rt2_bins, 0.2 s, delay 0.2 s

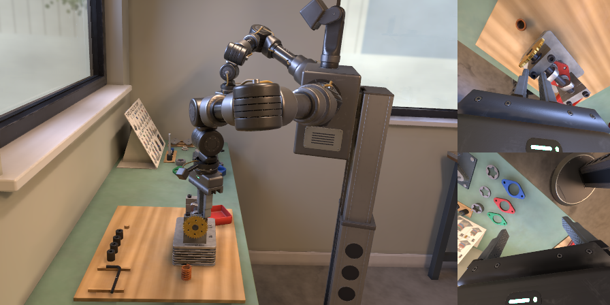R 446 -218 1146, 0 0 -100, -92 39 0, 110. L 351 444 1034, 0 0 -100, 72 -70 0, 22. Base. Camera 88 1431 1533, 19 -93 -30, -97 -22 6

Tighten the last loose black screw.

0 128 128 128 128 128 128 0 128 128 128 128 128 219 205 128 128 128
